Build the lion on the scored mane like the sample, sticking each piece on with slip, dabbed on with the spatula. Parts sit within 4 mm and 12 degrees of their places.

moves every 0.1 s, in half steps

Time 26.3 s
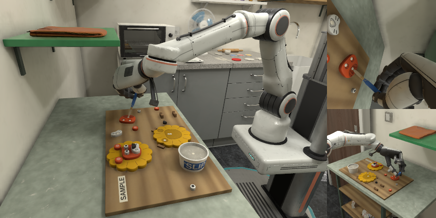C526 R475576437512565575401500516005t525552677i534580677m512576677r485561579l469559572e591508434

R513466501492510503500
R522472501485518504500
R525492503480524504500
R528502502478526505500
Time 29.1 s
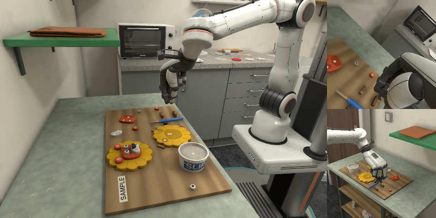C526 R510578431505600501458501591000t517565672i532571674m510577678r485561579l469559572e617498448

R500486491504492491500
Rt504496504i502502503
Rt502505499i500498499m499495498
Rt501510496i499496498m499495497r500500499l501500500
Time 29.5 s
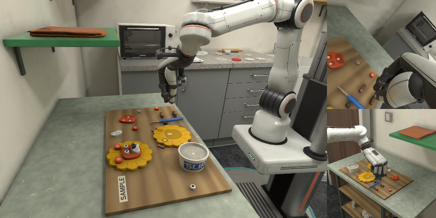C526 R510577430509600504455501589000t521559677i534575678m509574678r486557593l469555584e615498447

Rt500498500i500511502m499492494l501500499
Rt501479504i501533506m498481472r499500500
Rt497446504i495553504m499482448
Rt496438500i492549499m500495441r500500501l500500501
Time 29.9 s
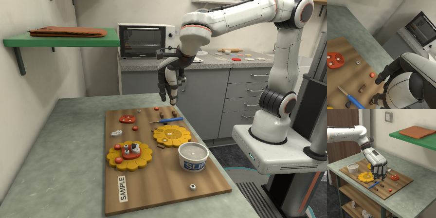C526 R510577430509600504455501589024t521537680i533609684m507555646r486557593l470555583e615498447

Rt500450495i489538493m502507460r500500501
Rt502472495i492521494
Rm501502495
hold
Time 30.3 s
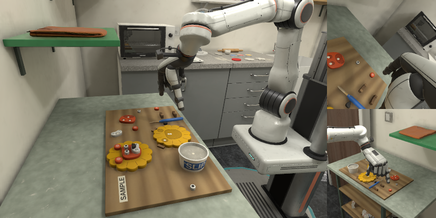C526 R510577430509600504455501589097t521486676i522645677m509562606r486557593l470555584e615498447

Ri500503499m500500499
hold
hold
R502500501t500507502i500498501
R503500499501502498500t501512502i500493502
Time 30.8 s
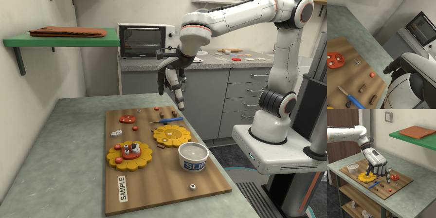C526 R510577430509600504455501590095t521488676i522646677m509562606r486557593l470555584e615498447

R503502497t501516501i500489501
R502502496501502498500t500511500i500489501
R503502497501502498500t500509500i500489500
R503502497499502497500t500511500i500488500
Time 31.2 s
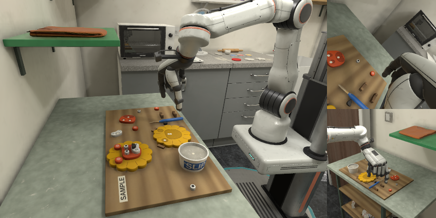C526 R511578429511599504457501590071t522504677i522631678m509562606r486557593l470555584e614498446

R503500499499502497500t500512500i500489500
R503500499501502498500t500510500i500489500
R503504497502502496500t500509500i500489500
R503504497t500509496i500489495
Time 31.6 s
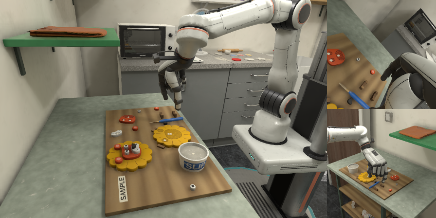C526 R511579428513599504459501591050t522517677i522616678m509562606r486557593l470555584e612499445

R503506497501502498500t500509492i500489488
R504506495502502496500t500510484i501488479
R504506495500502496500t501507485i502489484
R504506495500504496500t500503491i502490491
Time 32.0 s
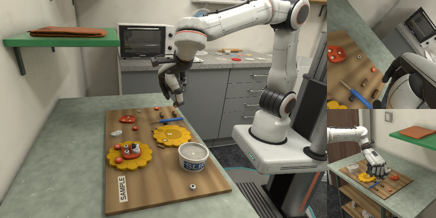C526 R512580427516599505460502592029t523530660i523599657m509562606r486557593l470555584e610499444

R504508495500504496500t501506493i501490499
R504508495t501511495i501490500
R504506495502502496500t502510496i501495500
R504506495502504496500t501507499i500496500
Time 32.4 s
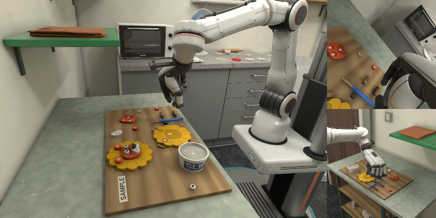C526 R513582425519598505462502593014t524540654i525590657m509562605r486557593l470555584e608500442

R504508495500504496500t501502500i500498500
R503508497t500501500
R503510499499502497500t500502500
R503510497t500504500
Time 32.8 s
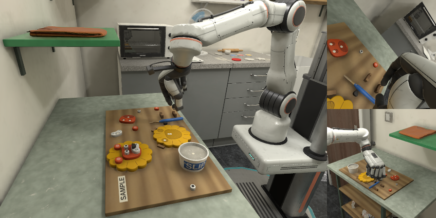C526 R514584424521598504465503593011t524543655i525588657m509562605r486557593l470555584e606501441

R503510497501502498500t500501500i500497499
R505512498502502496500t500504498i501494497m500500497r500501497l500501498
R503512499t500500499i500499499m500501500r500500501l501500500
R503510499499502497500t500504499i500497499m500500499r500500499l501500499
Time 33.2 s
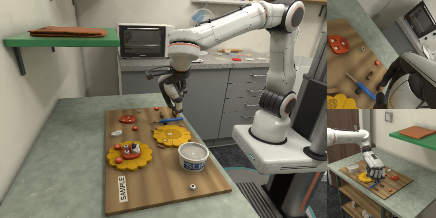C526 R514587423523597505466503594007t524545653i525586655m509562604r486557593l470556584e604501440

R503510497t500500501i499502501m500500502r500500502l501499501
R503510497501502498500l500500501
R503510499501502498500
R502508501
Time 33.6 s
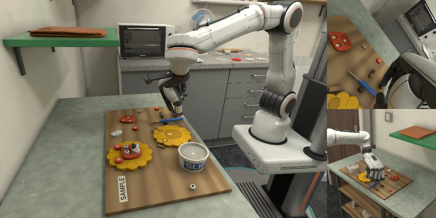C526 R514589422525597505467504594007t524546654i525587656m509562605r486557594l470555585e603502439

R502506501
R504504502
R502504501
R502504501
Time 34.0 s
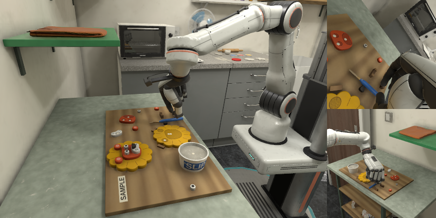C526 R515591422525597505467504594007t524546654i525587656m509562605r486557594l470556585e602502439

R502506501
R502506501500502500500
R502504501
R502504501
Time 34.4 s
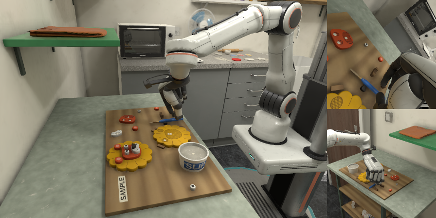C526 R515592422525597505468504595007t524546654i525587656m509562605r486557594l470556585e602502438

hold
hold
hold
R497506501499500497500
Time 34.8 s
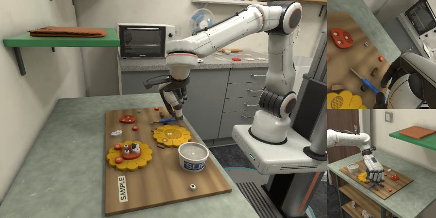C526 R515593422525597505468504595007t524546654i525587656m509562605r486557594l470556585e602502438

R496512500
R494518499
R496518500
R499514502
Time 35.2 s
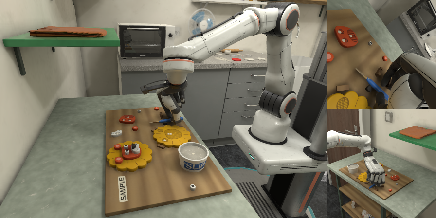C526 R513597422526596504468504595007t524546654i525587656m509562605r486557594l470556585e599504437

R501508503
hold
R502500501
Rt500503500i500498500
Rt500505500i500496500
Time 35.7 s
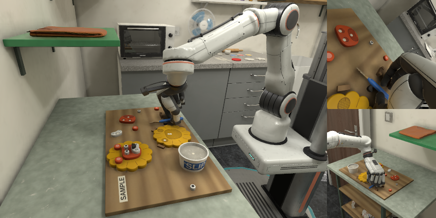C526 R513598422526596504468504595005t524547654i525586656m509562605r486557594l470556585e599504437

hold
Rt500503500i500496500
Rt500502500i500496500
Rt500502500i500496500
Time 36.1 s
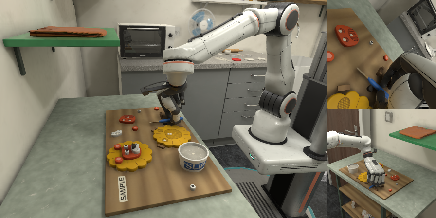C526 R513598422526596504468504595000t524551654i526582656m509561605r486557594l470556585e599504437

Rt500503500i500496500
Rt500504500i500499500
Rt500501499i500498499r500500499l500500499
Rt501502498i501497498m500500497r500500496l500500497
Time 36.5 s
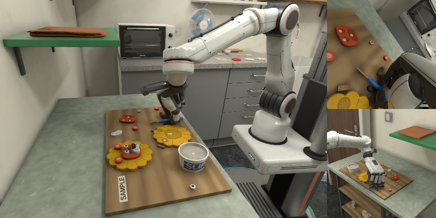C526 R513598422526596504468504595000t524553654i526581656m509561605r486557593l469556584e599504437

Rm500500496l501500496
Rt501503499i501496499m500500495r500500496l501501496
Rm500500495r500501496l501501497
Rm500500495r500500496l501501497
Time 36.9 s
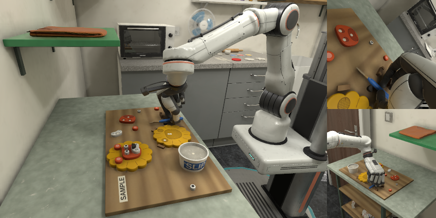C526 R513598422526596504468504595000t525552654i526580656m509562598r486558588l470557579e599504437

Rt500504498i500496498m500500496r500501496l501501497
Rt500505498m500500496r500501496l500501497
Rt500504498m500500496r500501496l500501497
Rt501503499i501497499m500501496l500501497
